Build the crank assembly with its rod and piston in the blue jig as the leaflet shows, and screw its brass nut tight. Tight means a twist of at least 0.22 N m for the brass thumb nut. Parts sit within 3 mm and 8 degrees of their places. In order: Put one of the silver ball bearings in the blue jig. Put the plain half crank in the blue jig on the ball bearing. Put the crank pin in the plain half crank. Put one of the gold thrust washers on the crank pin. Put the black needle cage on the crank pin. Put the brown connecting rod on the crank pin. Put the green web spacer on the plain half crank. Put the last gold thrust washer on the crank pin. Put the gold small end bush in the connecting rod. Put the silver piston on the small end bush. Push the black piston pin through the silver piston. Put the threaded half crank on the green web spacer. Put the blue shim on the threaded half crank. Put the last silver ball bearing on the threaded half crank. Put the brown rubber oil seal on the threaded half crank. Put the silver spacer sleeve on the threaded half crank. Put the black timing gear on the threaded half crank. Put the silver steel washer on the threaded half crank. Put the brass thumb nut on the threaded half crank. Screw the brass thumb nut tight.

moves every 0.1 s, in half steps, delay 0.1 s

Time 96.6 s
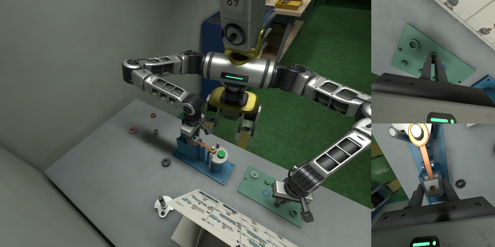C548 R500659364500600500444500417046e441594405 L581680304500600501403500523010e638601340

hold
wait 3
R500500500500500500514
R500500500500500500510
hold
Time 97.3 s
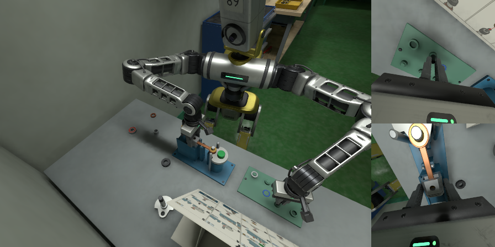C548 R500659364500600500444500417060e442594405 L581680304500600501403500523010e638601340

hold
R499492502 L500494500
R499478502 L500478500
R500462500 L496464502
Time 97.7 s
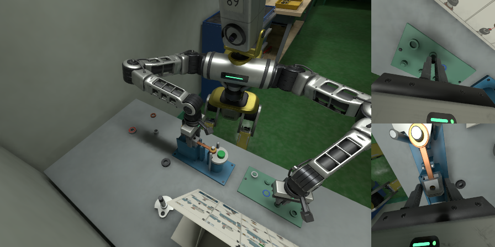C548 R500658364500600500444500417056e442593405 L581680304500600501403500523010e638601340

R499452497e505472507 L492460507
R493458489498502499500 L479460516
R483478477497504498500 L460462530
R470494455494508494500 L440460544500502500500e473472491
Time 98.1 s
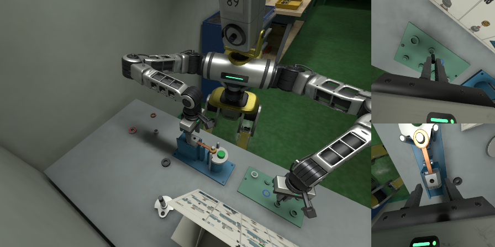C548 R500650363500600499444500417056e442589407 L579672306500600500403500523010e639598341

R455504433492512491500 L427456551500504500500e460466489
R446506418490514490480 L423452555e454466488
R440508412487514490500 L421452558500502500500e447468488
R439506410485514489500 L421452558500504500500
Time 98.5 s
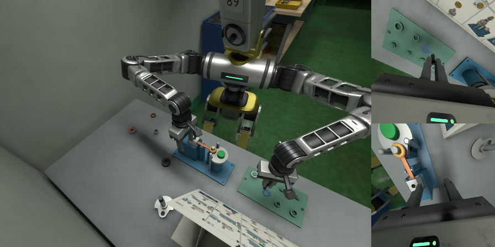C548 R491649350506600494437499422039e440592408 L565663316500600500403500525010e631592339

R439510410488516489500 L421452558
R440512408488516489500 L421452558502502501500
R442514409488514489500 L422452556502504501500
R442514412486514488500 L423452557
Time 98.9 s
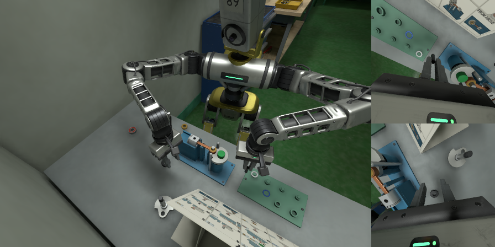C548 R478651331513598484429498430036e441597405 L548652329500600500404500527010e618585337

R443514414488514489500 L421454558500502500500
R451512428490512490500 L418458559500504500500e421466513
R470508448492508493500 L417466561
R485504470495504497500 L416476562
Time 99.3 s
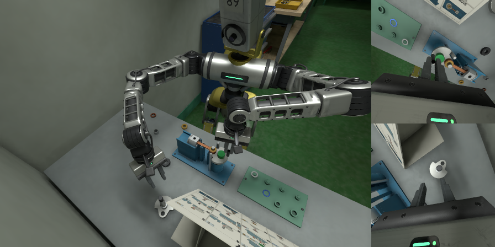C548 R466654313520595476422500437036e445603398 L531643341501600500404501529010e602578338

R494502487 L413488563499504502500
L413496563
L416498562502504501500
L431498553
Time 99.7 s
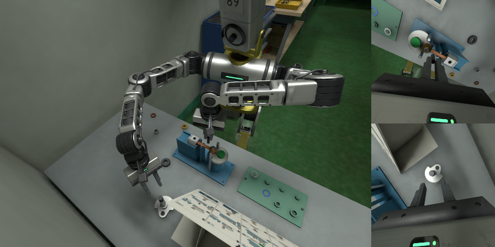C548 R463655309521594473421500439036e447604396 L512639355501600500405501532010e583576343

L451498537499502502500
L473498519
hold
L497500501
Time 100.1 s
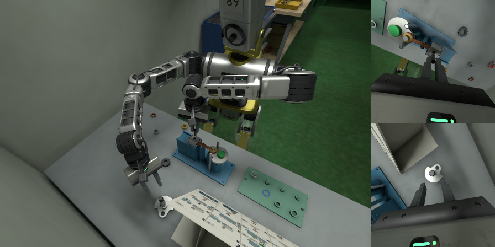C548 R464655309521594473421500439036e447604396 L501639363500600500406500533010e571576348

hold
hold
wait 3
R504510498 L501512498502500501500
R506524494 L502524497503500502500
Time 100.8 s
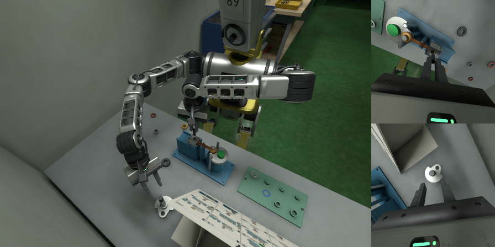C548 R464655309521594473421500439036e447604396 L501639364500600500406500533010e571576348

R510544487 L502526497
R513558482 L501522498
R515564481 L500520500
R515562481 L500522500
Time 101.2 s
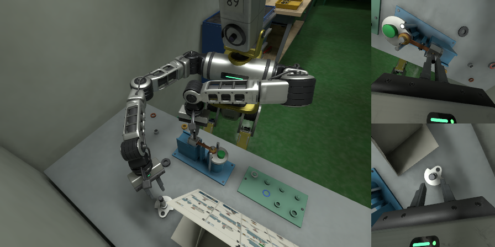C548 R466663307521594473421500439036e449608394 L501644363499600501406499533010e571579347

R514556483 L500526500
R512550486 L500530500
R508536491 L500528500
R504522493 L500522500
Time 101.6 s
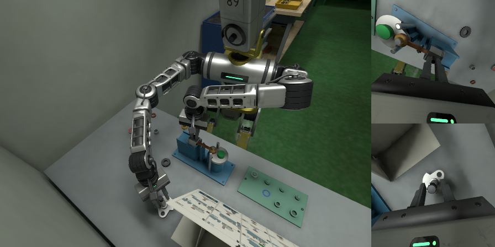C548 R469675303521594473421500439036e454615390 L501649363499600501406499533010e570581346

R502510497
hold
R500500500 L500500500
R500500500500500500464
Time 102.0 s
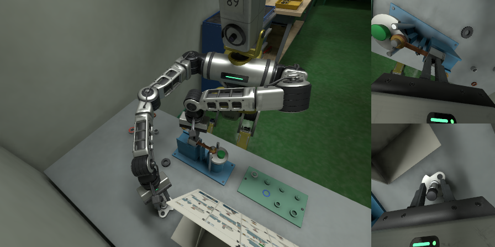C548 R469679303521594473421500439036e455616389 L501652363499600501406499533010e570582345

R500500500
hold
hold
hold
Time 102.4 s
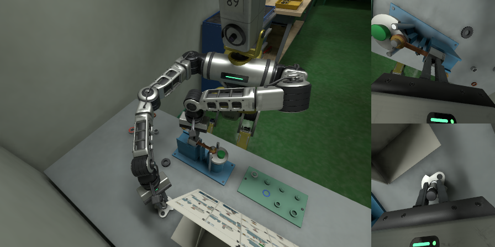C548 R469679302521594473421500439020e455616389 L501652363499600501406499533010e570582345

hold
L500500500500500500515
L500500500499500502509
hold
L500500500500500500500
R500492500 L500492500
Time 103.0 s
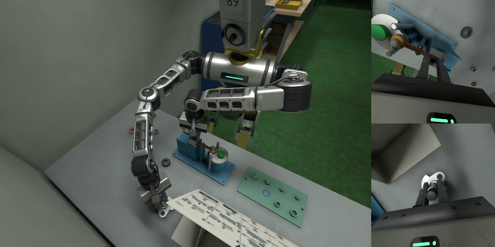C548 R469679302521594473421500439020e455616389 L501652363498600501406498533019e570582345

R500476500 L500482500
R503448502500504500500 L507476495
R511416504498512499500e481448512 L520480489e506494497
R516394512498516499500 L541488477500498500500e542486487
